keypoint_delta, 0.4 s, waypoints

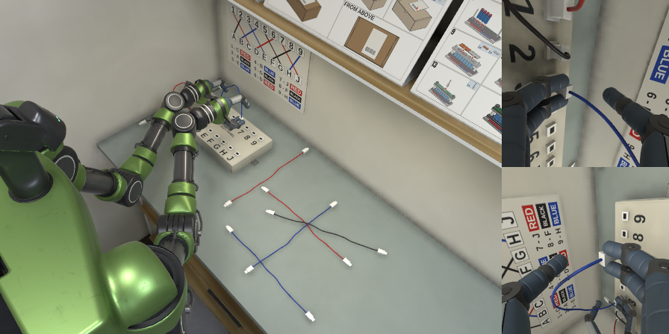R -29 1015 1106, 62 59 52, -45 81 -38, 38, tips 0 -28 145, 12 27 147, -12 27 147. L -112 1120 1312, 55 65 53, 46 -76 45, 37, tips 0 28 146, 12 -26 147, -12 -26 147. Base. Camera 1218, 0 76 65, 100 0 0

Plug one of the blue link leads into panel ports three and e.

R500500500502496501498503498t500500501i500500500m500500500 L500507500502496501498503497t500500500i500499500m500499500
